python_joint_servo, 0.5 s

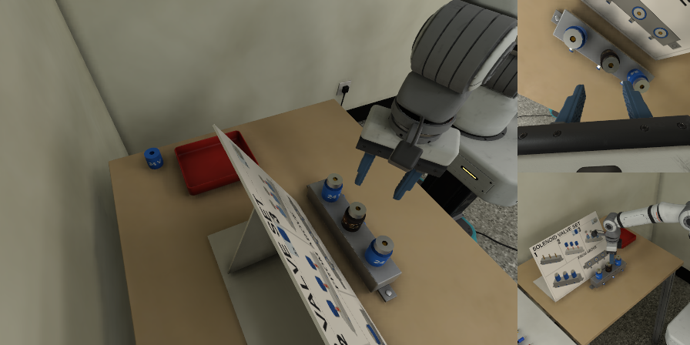R joints -17 20 99 -2 60 159, 556 140 148, 1 -3 -100, 62 -78 3, 50. Torso joints 408. Base. Camera 854 316 514, -28 -58 -76, -90 43 1
arm.servo_j([-0.290, 0.351, 1.733, -0.039, 1.053, 2.779])
arm.gripper.move(0.050)
torso.move(0.408)
base.move(0.000, 0.000, 0.000)

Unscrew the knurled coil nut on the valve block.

arm.servo_j([-0.284, 0.369, 1.710, -0.003, 1.071, 2.913])
